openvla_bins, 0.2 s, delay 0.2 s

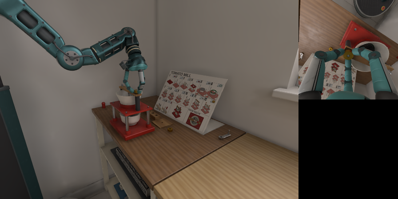R -57 -45 717, 1 95 33, -51 -27 82, 25, tips 0 -20 152, 18 10 152, -18 10 152. Base. Camera 420, -1 -95 -32

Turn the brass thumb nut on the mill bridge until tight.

128 128 128 127 43 98 41 128 131 128 124 125 127 135 124 127 128 128 128
